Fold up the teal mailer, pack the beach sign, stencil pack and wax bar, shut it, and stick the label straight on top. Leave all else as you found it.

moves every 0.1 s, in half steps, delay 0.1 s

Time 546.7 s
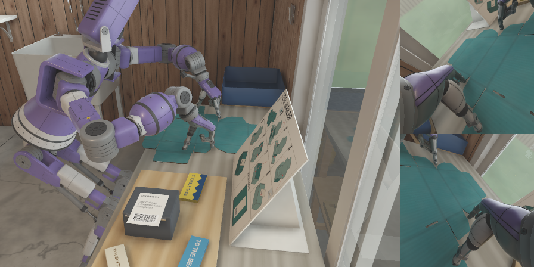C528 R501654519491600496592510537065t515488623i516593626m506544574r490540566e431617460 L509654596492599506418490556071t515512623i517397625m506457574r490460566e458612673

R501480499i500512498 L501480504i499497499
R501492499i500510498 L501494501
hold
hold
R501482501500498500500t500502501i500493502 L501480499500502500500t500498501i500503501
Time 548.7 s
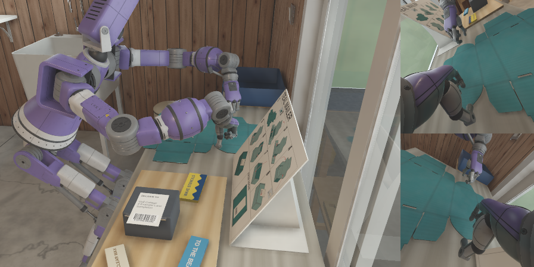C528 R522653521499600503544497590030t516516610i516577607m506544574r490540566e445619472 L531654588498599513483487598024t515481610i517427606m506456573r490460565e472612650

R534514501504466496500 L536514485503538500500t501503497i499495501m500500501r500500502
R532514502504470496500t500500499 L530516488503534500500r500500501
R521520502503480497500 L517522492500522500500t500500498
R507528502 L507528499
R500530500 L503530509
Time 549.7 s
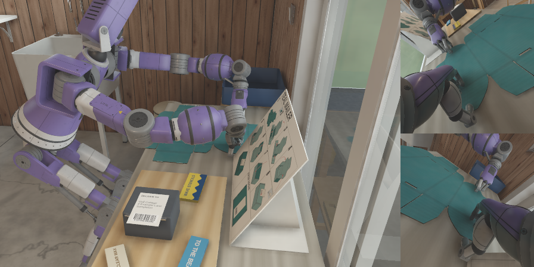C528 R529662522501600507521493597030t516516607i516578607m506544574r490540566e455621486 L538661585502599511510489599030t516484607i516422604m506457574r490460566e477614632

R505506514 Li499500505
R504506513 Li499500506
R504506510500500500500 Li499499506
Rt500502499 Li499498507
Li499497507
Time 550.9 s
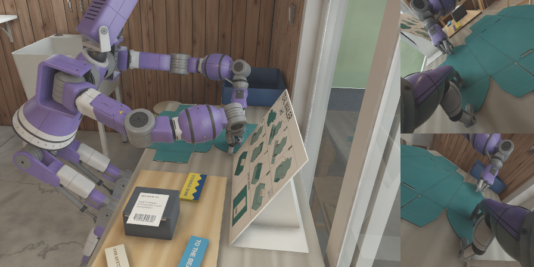C528 R529661524502600506522494597031t516515607i516578607m506544574r490540566e456621487 L538661585502599510510490599028t516484607i516425606m506457574r490460566e477614632

R504482513 Li498490507
R505474517t500505497 Li498489507
R505470523 Li498489506
R505470528 Li498488506
R505474531 Li498487506
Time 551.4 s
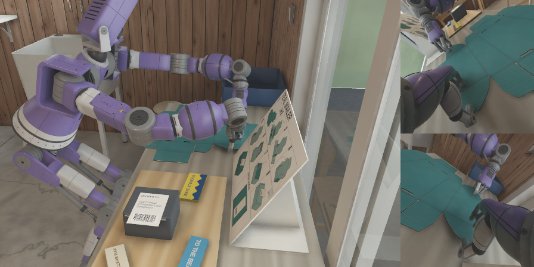C528 R530657525502600506522493597031t516515608i516578607m506544574r490540566e456619487 L538661585502599510510490599028t516484607i516426607m506457574r490460566e477614632

R506480535t499505497
R506484535 Li498486506
R504484516e504486501
R502490490 Li497486506
R502512470t500501499 Li498486506
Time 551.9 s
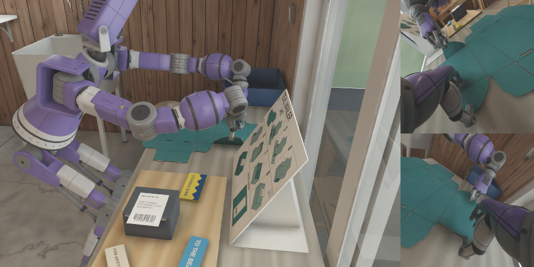C528 R530649530502600506521494597027t516519606i516578607m506544574r490540566e458616488 L538661585502599510510490599029t516484607i516424607m506457574r490460566e477614632

R502538468t500497501
R503556469t501496501
R505556470t501496501 Li498486506
R503542483
R504526501 Li497486505
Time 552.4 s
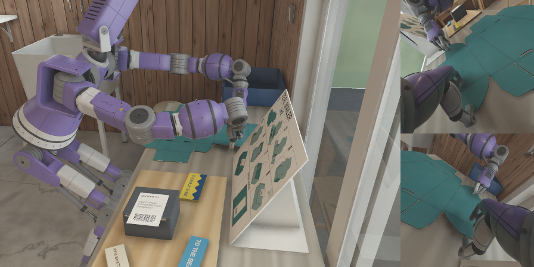C528 R530658523501600507521493597029t516517606i516578607m506544574r490540566e456619486 L538661585501599510510490599029t516484607i516424607m506457574r490460566e477614633

R505514517 Li497485505
R508506526
R507502524
R507496521
R505486517
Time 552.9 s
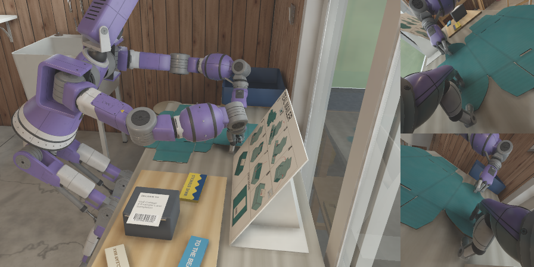C528 R531661526502600507521493597029t516516607i516578607m506544574r490540566e457621488 L538661585501599510510490599030t516484607i516423606m506457574r490460566e477614633

R505476517500502500500
R508470520499514501500
R514472526497526503500
R518476533496532501500t499500500e497486491
R518484539496534501500e500484494
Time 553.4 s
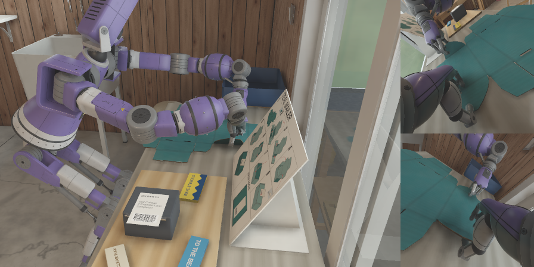C528 R532655531501600505530494595030t516516607i516578607m506544574r490540566e457619488 L538661585501599510510490599029t516484607i516423606m506457574r490460566e477614633

R518494541496536501500e501492501
R519504543497536503500e505496509
R516514540497536503500e505500509
R516522534497536503500
R515528527497536503500t501502499
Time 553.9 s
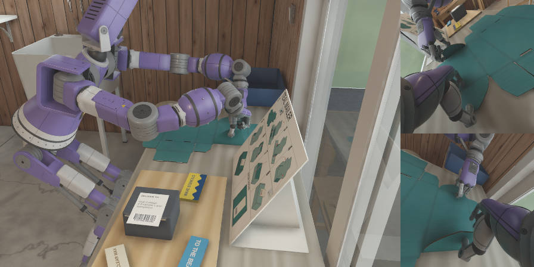C528 R535653541500600501558499581031t515515607i516578607m506544574r490540566e458617489 L538661585501599510510490599029t516484607i516423606m506457574r490460566e476614632

R514532520496536504500
R511532512496536504500
R510528504497532503500 Li498486506
R507520502499520501500
R506510500
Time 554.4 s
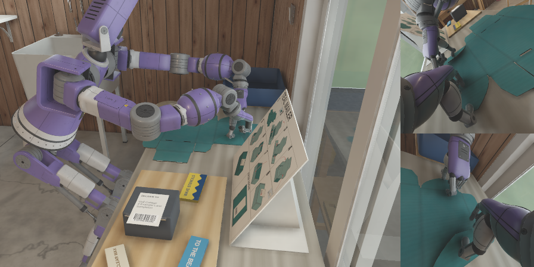C528 R538660546497600499580503560029t516517606i516578607m506544574r490540566e459618491 L538661585501599510510490599030t516484607i516423606m506457574r490460566e476614633

Rt501499500
hold
R503504500 L501530501i498487506
R500488497 L501518501
R497468494501502499500t501499500 L501506501
R490452493501510499500 L501490501506498500500
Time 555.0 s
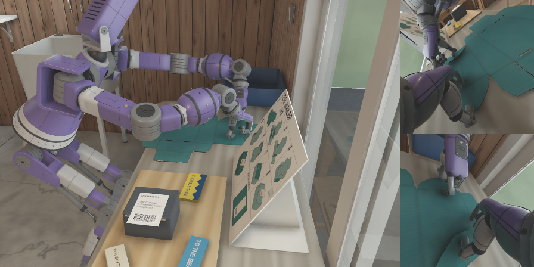C528 R538658546497600498582503557029t516517607i516578607m506544574r490540566e459618491 L538661586501599511510489599030t516484607i516422607m506457574r490460566e477613632

R482452493500518503500t500499500 L501478504500498500500
R476466492497526506500 L501480510492496500500i498493502
R470482495496532510500 L502486517484494501500i500505498e495498530
R465504498494534511500 L502494520482494501500i501510496
R460518499496536513500e495496491 L505494520482496501500i502510496
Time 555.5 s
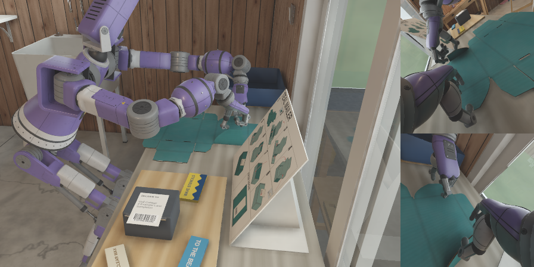C528 R532650544493600498592507539030t516516607i516578607m506544574r490540566e458613487 L538657588500600504507496600034t516484607i515414611m506457574r490460566e476612636

R463536499498532510500e495504491 L504496516483496502500
R470546501498524507500 L503500511487496501500
R482546498499514504500 L501514507
R490538498 L500526503497500500500
R493532498 L499530499
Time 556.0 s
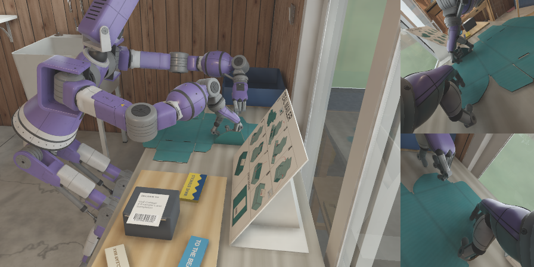C528 R524659544487599498597513518030t516516607i516578607m506544574r490540566e456615485 L539658591500600493504507600030t516484607i516422607m506457574r490460566e475614641

R490528498 L499524496
R486528503 L499516493
R486532505 L500508489
R488532511i500499504 L499504487
R493530513 L499504487
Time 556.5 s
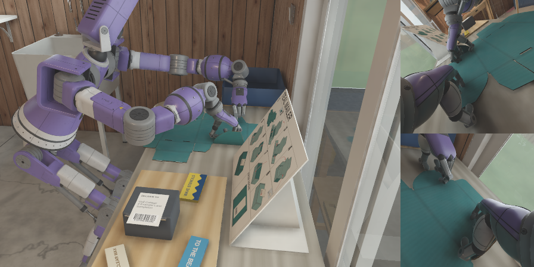C528 R523662544490599499598510517030t516516607i516579604m506544574r490540566e455618484 L538661589500600493505507600030t516484607i516422607m506457574r490460566e475617640

R491530514i500499505 L500504489
Ri499500506 L502504487
Lt501498499
Ri499501507
Ri499502507 Lt501497499
L500504492t501497499
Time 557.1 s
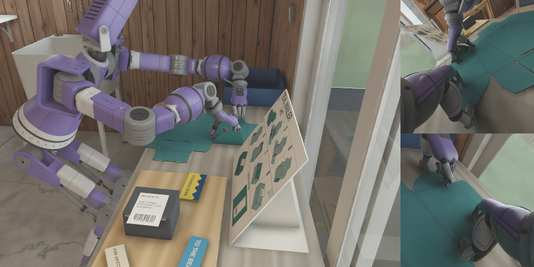C528 R524661545491600499598509517029t516516607i516576606m506544574r490540566e455618484 L538661588500600494504506600032t516486607i516422607m506457574r490460566e475617639

Ri499504506 Lt501496499
Ri499505506 L500504489
hold
R490534504i499506506 L499500487t501496498
L499496487t501495498
Ri499507507 L500490486
Ri498508507 L499482484
L498474480t501494497
Ri498509506 L499470476
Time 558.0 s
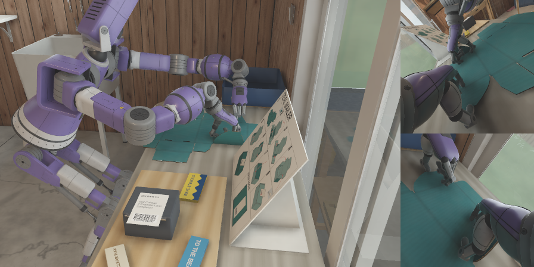C528 R524661545491600499598509517029t516516607i516576607m506544574r490540566e455618484 L538660587500600494504506600032t516486608i516422607m506457574r490460566e475616639

L498470469
L496472465t500493496
Ri498509506 L495478460
Ri498509506 L496486462t500493496
Ri498509506 L500488483
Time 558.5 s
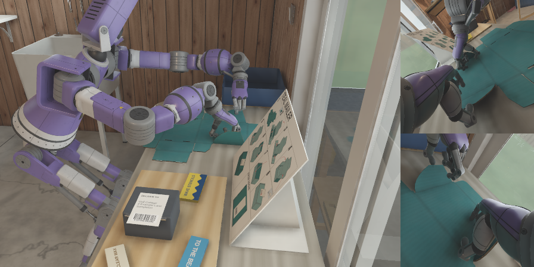C528 R523661545491600499598509517029t516516607i516577607m506544574r490540566e455618484 L538651584500600494504506600029t516483606i516422607m506457574r490460566e476613638

L503494509t500498498
L508514528t500501500
Ri498510506 L509538533t500505502
L512556530t500506502
L512556527
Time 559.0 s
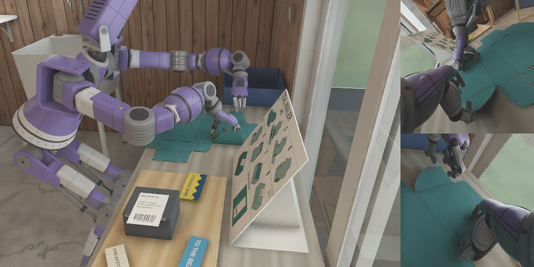C528 R523661545491600499598509517029t516516607i516577607m506544574r490540566e455618484 L538652586500600493505507600025t516480605i516422607m506457574r490460566e475613638

L508542514t500502501
L503526497
L502514482e500500494
L500506475e502496493
L500500475
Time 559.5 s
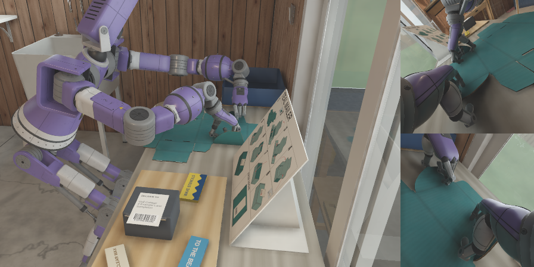C528 R523661545491600499598509517029t516516607i516577607m506544574r490540566e455618484 L539661587500600493505507600030t516484607i516422607m506457574r490460566e475617637

Ri498510506 L500498480
L500488486
Ri498511506 L502476484500498500500
L505470479503486500500
L508470470503472500500
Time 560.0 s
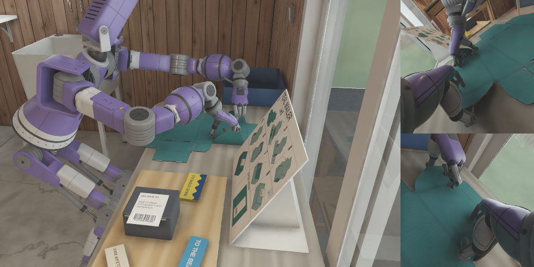C528 R523661545491600499598509517029t516516607i516577607m506544574r490540566e455618484 L538658583500600493504507600030t516484607i516422607m506457574r490460566e476615636

L506476463504462501500
L508484459504462501500t499500499
L507492455504462501500t499499499
L507502455504460501500e500492500
L508514459504460501500t500499499e500494497
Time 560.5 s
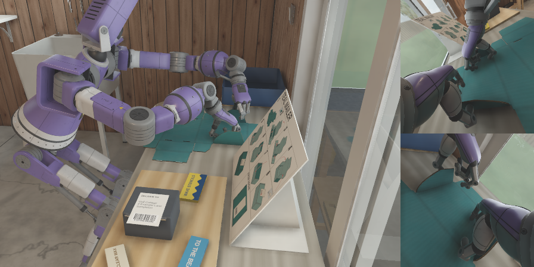C528 R523661545491600499598509517029t516516607i516577607m506544574r490540566e455618484 L539652574501600497475503597031t516485607i516422607m506457574r490460566e475614639

L508522465504462501500e503496492
L508528470503460503500e502498493
L507530479503460503500
L507532487503462503500
L509530495503466503500t501500499
